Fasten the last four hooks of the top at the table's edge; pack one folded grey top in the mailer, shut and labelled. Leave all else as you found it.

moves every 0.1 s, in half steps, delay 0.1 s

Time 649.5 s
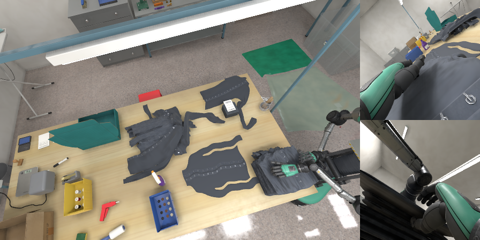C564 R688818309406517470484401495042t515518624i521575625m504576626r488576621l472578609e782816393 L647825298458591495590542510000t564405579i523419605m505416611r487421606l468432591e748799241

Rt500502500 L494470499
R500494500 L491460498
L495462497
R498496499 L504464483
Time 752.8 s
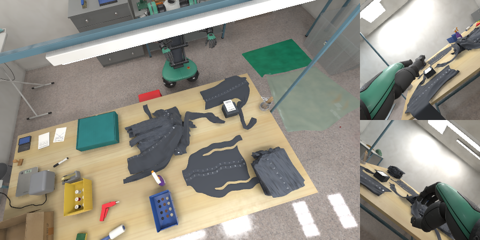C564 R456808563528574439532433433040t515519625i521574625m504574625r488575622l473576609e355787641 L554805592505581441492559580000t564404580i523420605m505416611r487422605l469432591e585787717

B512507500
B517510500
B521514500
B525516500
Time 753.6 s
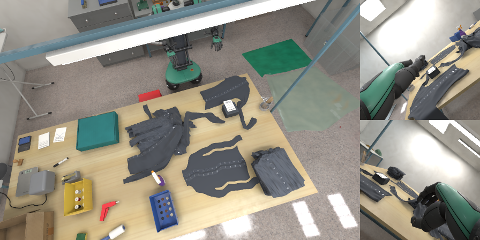C564 R469808550529574439532433433040t515519625i521574625m504574625r488575622l473576609e368787630 L568805579506581441492559580000t564404580i523420605m505416611r487422605l469432591e598787705

B542526500
B544528500
B546528499
B546529500
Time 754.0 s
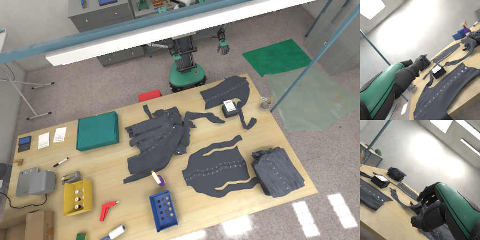C564 R484808536528574439532433433040t515519625i521574625m504574625r488575622l473576609e382787617 L583805565506581441492559580000t564404580i523420605m505416611r487422605l469432591e612787692

B547529500
B547530500
B547529499
B547529499
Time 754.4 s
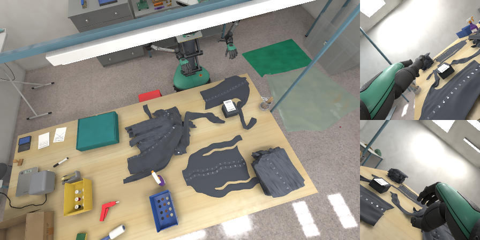C564 R500808521528574439532433433040t515519625i521574625m504574625r488575622l473576609e398787602 L599805550505581441492559580000t564404580i523420605m505416611r487422605l469432591e628787677

B546528499
B544527500
B541526500
B538524500
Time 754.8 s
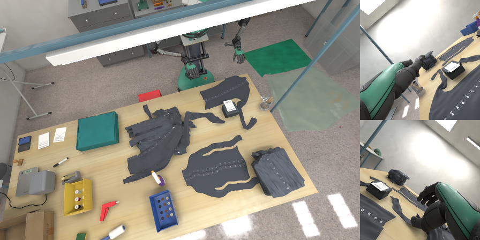C564 R516808506528574439532433433040t515519625i521574625m504574625r488575622l473576609e414787587 L614805535505581442492559581000t564404580i523420605m505416611r487422605l469432591e644787662

B535522500
B532520500
B528518500
B524515499
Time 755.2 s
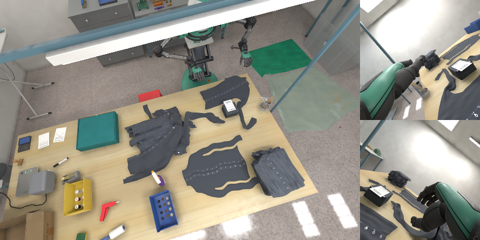C564 R528808495528574439532433433040t515519625i521574625m504574625r488575622l473576609e426787576 L626805524505581441492559581000t564404580i523420605m505416611r487422605l469432591e657787651

B520512499
B516509500
B511506500
B505504500
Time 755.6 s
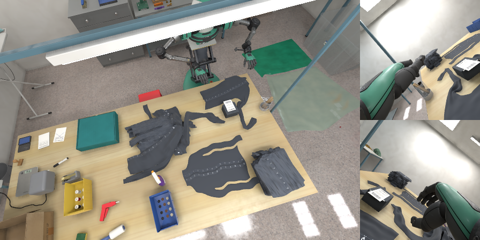C564 R534808489528574439532433433040t515519625i521574625m504574625r488575622l473576609e433787569 L633805518505581441492559581000t564404580i523420605m505416611r487422605l469432591e664787644

hold
hold
hold
hold
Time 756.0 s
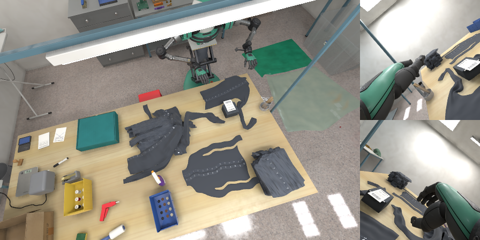C564 R535808489528574439532433433040t515519625i521574625m504574625r488575622l473576609e435787568 L633805518505581441493559580000t564405580i523420605m505416611r487422605l469432591e665787643

hold
hold
hold
hold
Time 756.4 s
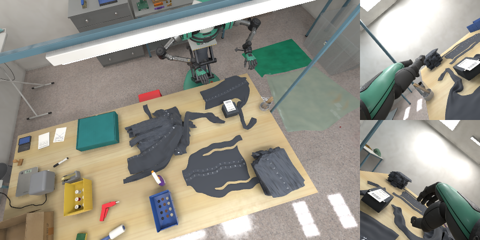C564 R535808489528574439532433433040t515519625i521574625m504574625r488575622l473576609e435787568 L633805518505581441492559581000t564405580i523420605m505416611r487422605l469432591e665787643

R519512495498500499500t500501500i500499500r500499500l500499500
R540526486495500497500
R561542481493500496500
R572546476491500496500
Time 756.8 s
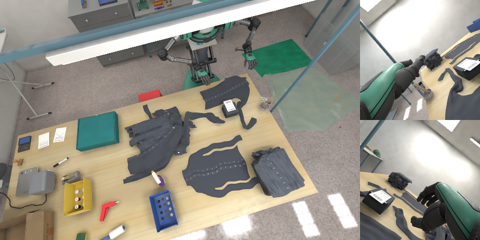C564 R540811487529573438531431434039t515520625i521573625m504574625r488574622l473576609e438790567 L633805518505581441493559581000t564404580i523420605m505416611r487422605l469432591e665787643

R581552476491500496500
R582552474490500494500e581558478
R582552474490502494500e584554483
R580552474488502495500e587550487
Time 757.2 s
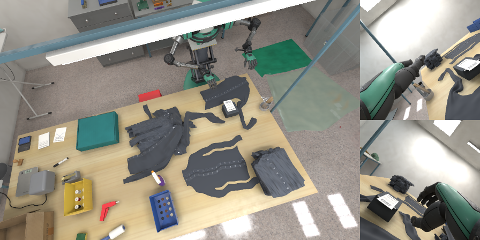C564 R555822482531568433529427438038t515520625i521573625m504574625r488574622l473576609e452803562 L633805518505581441493559581000t564405580i523420605m505416611r487422605l469432591e665787643

R581552476489500497500
R578552475491500496500
R569544477493500496500
R553534483493500496500
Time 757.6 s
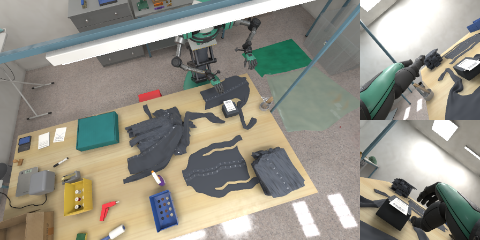C564 R571832476532563429526422443038t515520625i521573625m504574625r488574622l473576609e470812560 L633805518505581441493559581000t564404580i523420605m505416611r487422605l469432591e665787643

R531518490
hold
hold
hold
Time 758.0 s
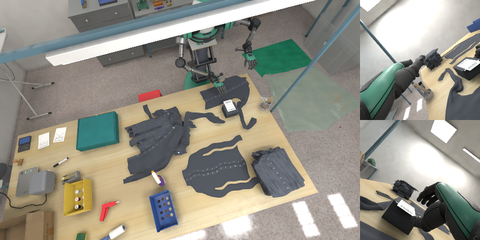C564 R577836475533560428525420445038t515520625i521573625m504574625r488574622l473576609e479815560 L633805518505581441492559581000t564404580i523420605m505416611r487422605l469432591e665787643

hold
R508516490498498499500
R515532478
R521542468495496497500
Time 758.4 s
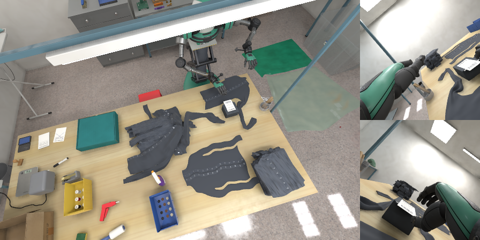C564 R577836474534560427525420446038t515520625i521573625m504574625r488574622l473576609e479815560 L633805518505581441492559581000t564404580i523420605m505416611r487422605l469432591e665787643

R522538464495496497500e547494491
R520530462
R515516461498498500500
R511508469
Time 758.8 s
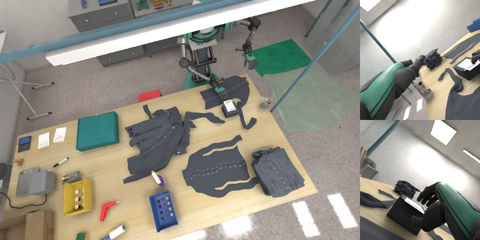C564 R582844466536557427525418448038t515520625i521573625m504574625r488574622l473576609e489815559 L633805518505581441492559581000t564404580i523420605m505416611r487422605l469432591e665787643

R506502474
R505500478
R504502481
R503502489
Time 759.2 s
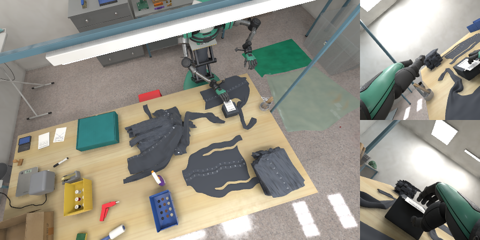C564 R583845461537557427526418449038t515520625i521573625m504574625r488574622l473576609e494812557 L633805518505581441493559581000t564405580i523420605m505416611r487422605l469432591e665787643

hold
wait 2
Rt500505500i500496500m500495500r500495500l500496500
hold
Rt500505500i500496500m500495500r500495500l500496500
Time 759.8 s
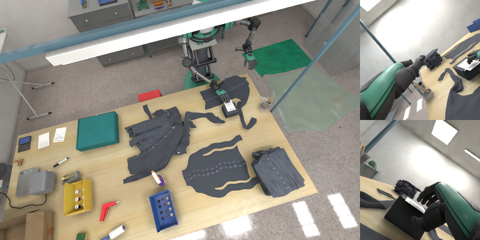C564 R583846460537557427526418449038t515520625i521573625m504573625r488574622l473575609e496812557 L633805518505581441492559581000t564404580i523420605m505416611r487422605l469432591e665787643

Rt500505500i500496500m500495500r500495500l500496500
Rt500505500i500496500m500495500r500495500l500495500
Rt500505500i500496500m500495500r500495500l500495500
Rt500505500i500496500m500495500r500495500l500495500
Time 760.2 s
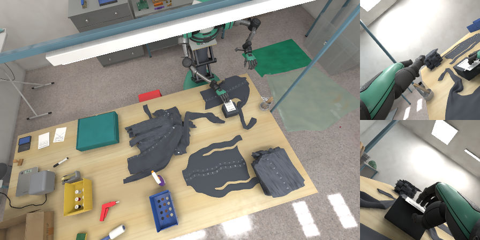C564 R583846460537557427526418449025t515527625i521567625m504567625r488567622l473570610e496812557 L633805518505581441492559581000t564404580i523420605m505416611r487422605l469432591e665787643

Rt499505500i500496500m500495500r500495500l500494500
Rt499505500i500496500m500495500r500495500l500494500
Rt500505500i500496500m500495500r500495500l500494500
Rt500505500i501496500m500495500r500495500l500494500
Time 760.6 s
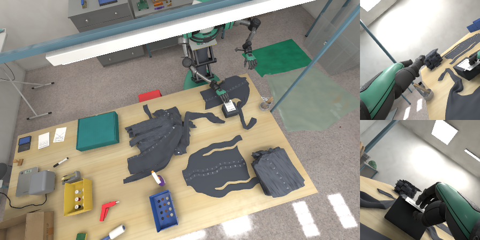C564 R583846460537557427526418449012t515534625i520562625m504559625r488560622l473562610e496812557 L633805518505581441492559581000t564405580i523420605m505416611r487422605l469432591e665787643

Rt500505500i501495500m500495500r500495500l500494500
Rt500505500i500495500m500500499r500495500l500495500
Rt500506499i500495500r500496500
Rt500503499m500500499
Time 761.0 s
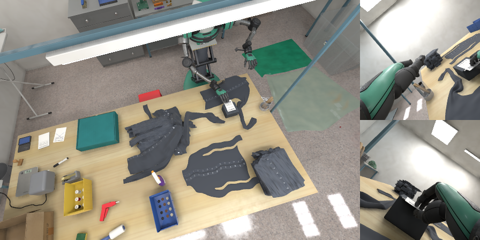C564 R583845460537557427526418449005t515537625i521557625m504557626r488555622l473555610e496812557 L633805518505581441493559580000t564404580i523420605m505416611r487422605l469432591e665787643

Rt501509497i500497498m500496499r500498499l500498500
Rt501515495i499494497m500495499r500497498
Rt502520492i499491496m500494498r500496498
Rt502518493
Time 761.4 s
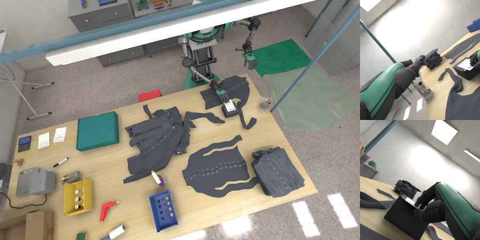C564 R583845460537557426526418449001t515540625i521556625m504556625r487553622l473552610e496812557 L633805518505581441493559580000t564404580i523420605m505416611r487422605l469432591e665787643

Rt502515494i499490496m500493497
R500506498
hold
Rr501496498
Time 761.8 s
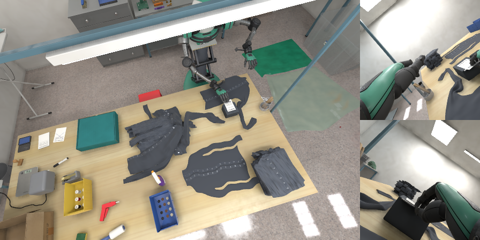C564 R583845460537557426526418450000t515543624i521556625m504556625r487553622l473552610e496812557 L633805518505581441492559580000t564404580i523420605m505416611r487422605l469432591e665787643

hold
hold
R497488511504500501500
R493468522
R491446531507498502500
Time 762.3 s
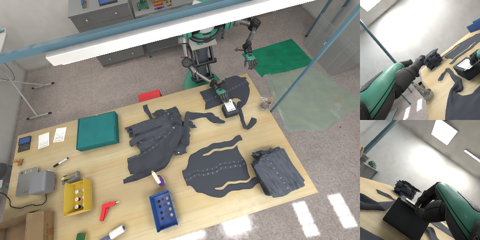C564 R583844460537557427526418449000t515543624i521556625m503555625r487553622l473552610e495812557 L633805518505581441492559581000t564404580i523420605m505416611r487422605l469432591e665787643

R489430531509496504500t501512495r500498499e444488491
R491426529510494506500r500501501e446476482
R491432531510494506500e448470482
R488446542510494506500e449474486
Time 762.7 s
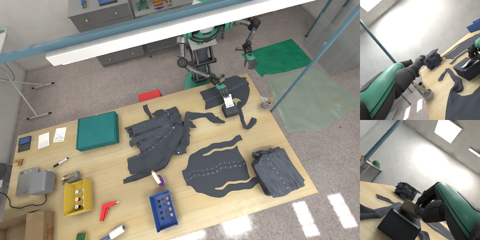C564 R582832466537562431529421445000t515544623i520555625m503554625r488549620l473552610e485810556 L633805518505581441493559580000t564404580i523420605m505416611r487422605l469432591e665786643

R484452551507494504500e449476492
R481458558507496504500e450480496
R481458558507496504500e454480497
R483460558507494504500e456478498
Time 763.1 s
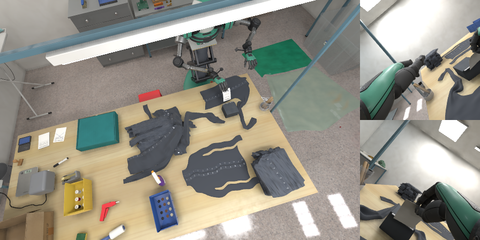C564 R578821477537567436534426442000t515544623i520555625m503554625r488551621l473552610e474806554 L633805518505581441493559581000t564404580i523420605m505416611r487422605l469432591e665787643

R483460558507494502500e459478500
R483458558507496502500e463478499
R481460558505496505500e467478498
R482462554505496505500
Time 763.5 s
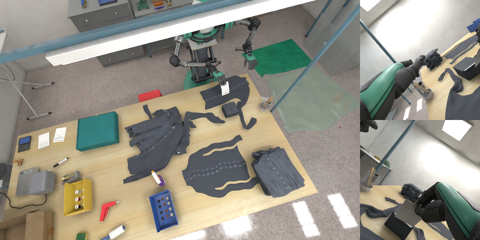C564 R575813489538571440537429440000t515544623i520555625m503554625r488551621l473552610e466802554 L633805518505581441492559581000t564404580i523420605m505416611r487422605l469432591e665787643

R485466547505496503500t500511496m501494497r500499500
R493478529
hold
hold
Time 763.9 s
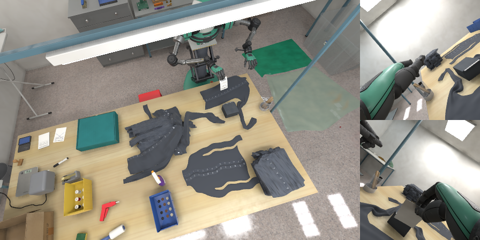C564 R573807497537573443540432439000t515543624i520555625m504554625r488550621l473552610e461799554 L633805518505581441493559580000t564405580i523420605m505416611r487422605l469432591e665787643

hold
hold
hold
hold
B497498500
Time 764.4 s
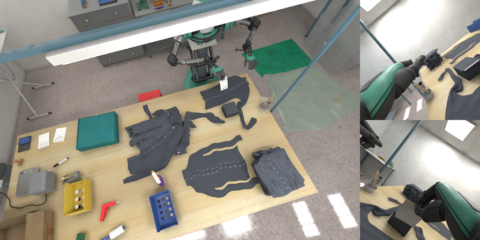C564 R573808497538573443540432439000t515543624i520554625m504554624r488550621l473552610e461799554 L633805518505581441493559581000t564405580i523420605m505416611r487422605l469432591e665787643

B491494500
B483489500
R493496506500500500500 B476484499
R493494506 B470480499
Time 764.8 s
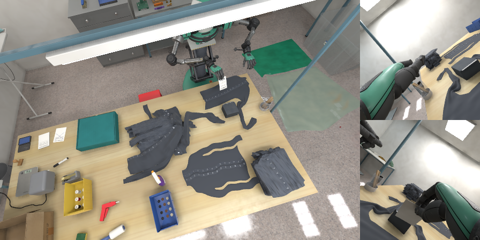C564 R570808500537573443540432439000t515543624i520554625m504554624r488550621l473552610e458799556 L630806521505581442492559581000t564404580i523420605m505416611r487422605l469432591e662787645

B464476499
B459472500
B454469499
B450466499
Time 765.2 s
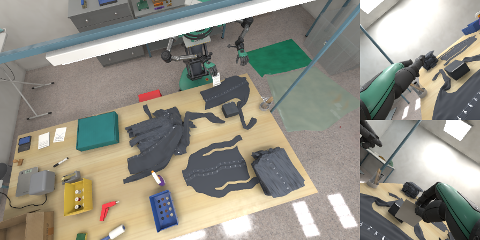C564 R556808511537573443540432439000t515543624i520554625m504554624r488550621l473552610e446798567 L616806532505581442493559581000t564404580i523420605m505416611r487422605l469432591e650787656

R497498503 B447465499
B445463499
B443462499
B443461499
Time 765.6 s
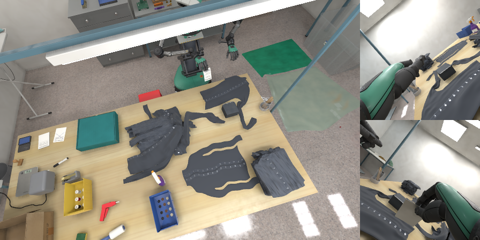C564 R535808528537573443540432439000t515543624i520554625m504554624r488550621l473552610e427798584 L596805549505581441493559581000t564404580i523420605m505416611r487422605l469432591e631787672

B443462499
B445463499
B447465499
B450467499
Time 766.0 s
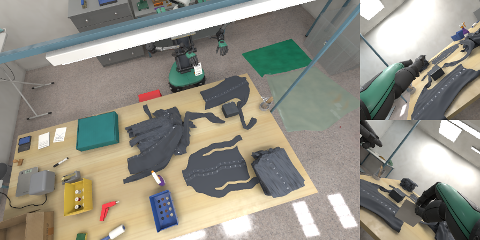C564 R514807546537573443540432439000t515543624i520554625m504554624r488550621l473552610e406798602 L575805567505581441493559581000t564404580i523420605m505416611r487422605l469432591e611787689

B454469499
B459472499
B464476500
Rt500510496m500493496r500499500 B470480499
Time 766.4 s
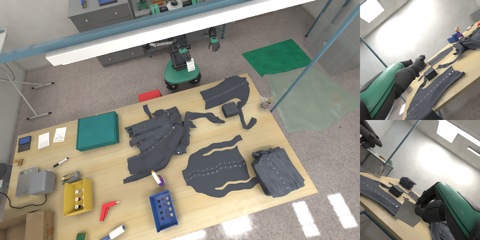C564 R498807561537573442539432439000t515543624i520554625m504554624r488550621l473552610e389798617 L558805581505581441493559580000t564405580i523420605m505416611r487422605l469432591e594787704

B476484500
B484489499
B491494500
B497497500
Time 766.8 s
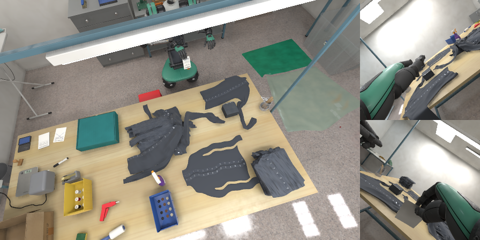C564 R489807568537573442539432439000t514543624i520554625m503553624r488549621l473552610e379799625 L550805588505581441494559580000t564404580i523420605m505416611r487422605l469432591e584787712

B499497500
B500493500
B500488500
B500484500
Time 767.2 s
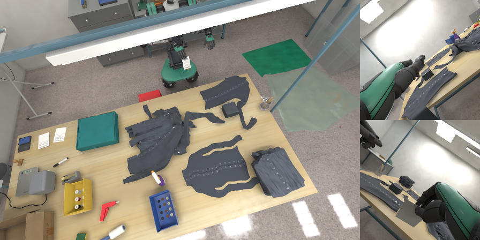C564 R489808567536573443540432438000t514543624i520554625m503553624r488549621l473552610e377799626 L550806587504581441493559581000t564404580i523420605m505416611r487422605l469432591e583787712

B500480500
B500476500
B500472500
B500469499
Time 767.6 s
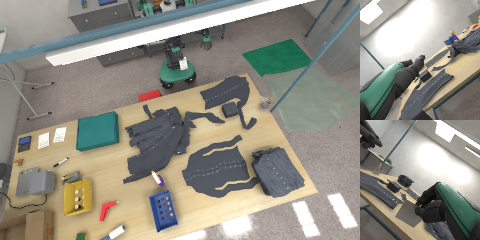C564 R480808565537573443540432438000t514543624i520554625m503553624r488549621l473552610e370798624 L541805585504581441493559581000t564404580i523420605m505416611r487422605l469432591e575787710

B500465499
B500461500
B500457500
B500453500
